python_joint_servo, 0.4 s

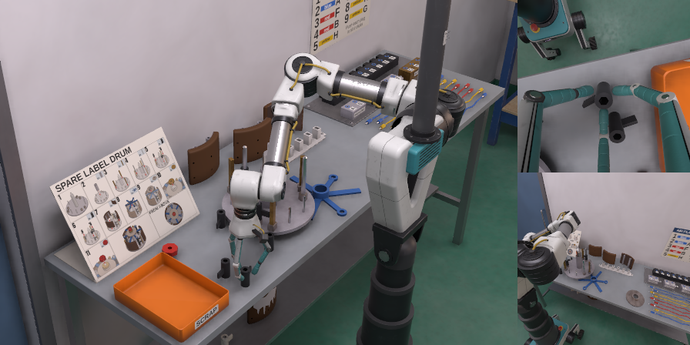R joints 100 -14 -116 107 90 -61 72, 332 240 46, 0 0 -100, 68 73 0, 34, tips 0 -24 200, 19 11 200, -21 12 200. Torso joints 400. Base. Camera -708 1463 1463, 52 -64 -56, -77 -63 1
arm.servo_j([1.738, -0.244, -2.022, 1.860, 1.571, -1.064, 1.249])
arm.gripper.move(0.034)
arm.move_thumb(0.000, -0.024, 0.200)
arm.move_index(0.019, 0.011, 0.200)
arm.move_middle(-0.021, 0.012, 0.200)
torso.move(0.400)
base.move(0.000, 0.000, 0.000)

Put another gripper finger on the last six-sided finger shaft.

arm.servo_j([1.742, -0.245, -2.025, 1.862, 1.572, -1.060, 1.251])
arm.gripper.move(0.007)
arm.move_thumb(0.000, -0.016, 0.200)
arm.move_index(0.010, 0.006, 0.200)
arm.move_middle(-0.012, 0.007, 0.200)
